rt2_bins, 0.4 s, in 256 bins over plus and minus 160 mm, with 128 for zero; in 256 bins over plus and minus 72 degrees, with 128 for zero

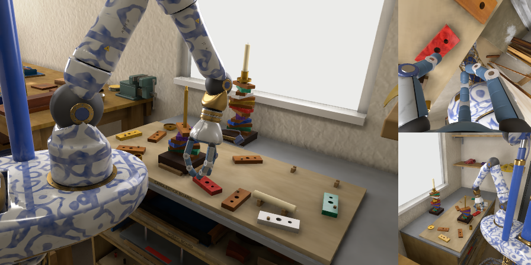R 353 -52 83, -28 -13 -95, -86 -41 31, 34, tips 0 -56 146, 9 5 147, -8 5 146. Base. Camera -49 -721 499, 48 80 -36, 87 -49 5

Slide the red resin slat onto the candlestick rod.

0 129 128 110 128 128 128 194 128 128 128 128 128 128 128 128 128 128 128 128
